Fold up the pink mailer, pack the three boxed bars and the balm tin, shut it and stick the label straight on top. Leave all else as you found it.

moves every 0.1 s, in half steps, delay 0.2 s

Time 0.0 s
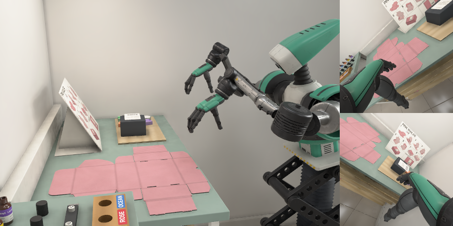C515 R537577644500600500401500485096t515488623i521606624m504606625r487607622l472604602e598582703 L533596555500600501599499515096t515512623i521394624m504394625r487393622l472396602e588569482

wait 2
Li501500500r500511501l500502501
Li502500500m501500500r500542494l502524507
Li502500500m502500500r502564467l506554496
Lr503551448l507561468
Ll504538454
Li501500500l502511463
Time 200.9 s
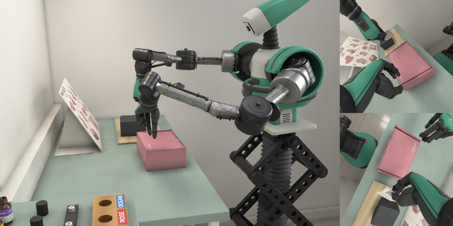C515 R478581595496570571502571430000t515541624i524552625m506552625r490543556l478542551e520540648 L484593530505600501524500403026t515474624i524433625m506432625r490460566l479461560e562566492

R526502467500432500500
R526502467500432500500t502512496i499495498
R524502467500432500500
R525502469499432498500e499496503
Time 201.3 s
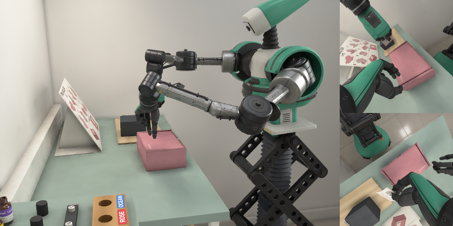C515 R483582587459570558540571442000t515541624i524552625m506552625r490543556l478542551e520541647 L484593530505600501524500403026t515474624i524433625m506432625r490460566l479461560e562566492

R523504470499432498500
R523504470500432500500
R521502471500432500500
R521502471500432500500
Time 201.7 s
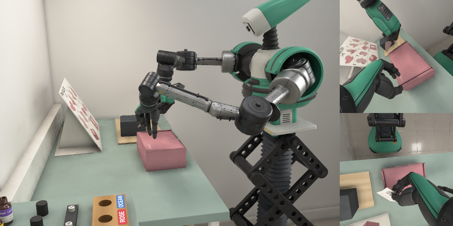C515 R487583579436570531563571469000t515541624i524552625m506552625r490543556l478542551e520541648 L484593531505600501524500403026t515474624i524433625m506432625r490460566l479461560e562566491

R519502471500432500500
R519504471500432500500
R516504475500438500500e500498506
R511502483500460500500
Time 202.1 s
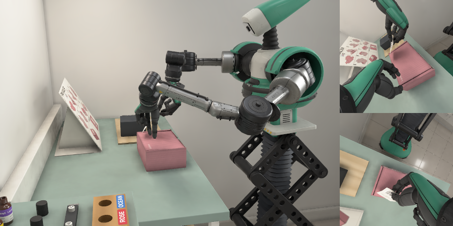C515 R491583572429570501570571498000t515541624i524552625m506552625r490543556l478542551e520542649 L484593530505600501524500403026t515474624i524433625m506432625r490460566l479461560e562566491

R504498492500482500500
hold
R500500500
hold
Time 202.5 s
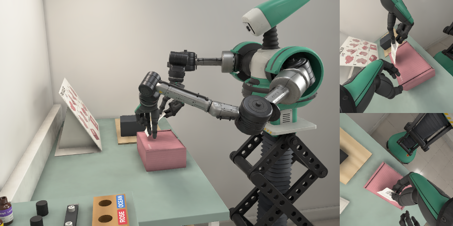C515 R493584568431570483568571516000t515541624i524552625m506552625r490543556l478542551e520542650 L484593531505600501524500403026t515474624i524433625m506432625r490460566l479461560e562566491

hold
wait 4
L502500499
hold
hold
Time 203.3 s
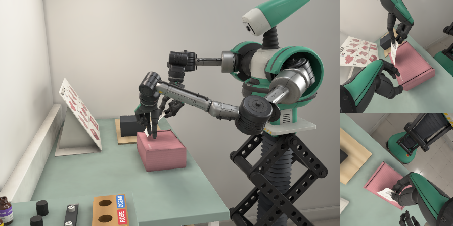C515 R493584569431570483569571516000t515541624i524552625m506552625r490543556l478542551e520542650 L484593530505600501524500403026t515474624i524433625m506432625r490460566l479461560e562566491

hold
R498508505497498499500
R493518511496496500500
R493522509496496500500 L501498502
R500522504 L500498504
R511522502 L495502521
